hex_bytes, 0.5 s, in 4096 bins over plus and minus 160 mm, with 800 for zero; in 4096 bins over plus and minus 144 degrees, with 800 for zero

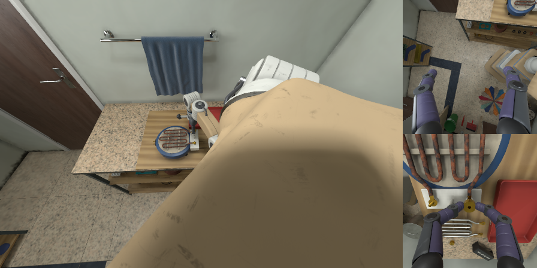R -35 662 486, 0 100 0, -3 0 100, 19, tips 0 -19 145, 0 17 146. L -358 196 -197, -25 90 35, 95 15 29, 126, tips 0 75 146, 0 -74 147. Base. Head -63 55. Camera 788, 1 82 57, 100 -2 0

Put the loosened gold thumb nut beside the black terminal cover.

80B7F97FA7FC8054AFF8A8008008008008008007FC7FF7FE800800800000800800800800800800800800800800800
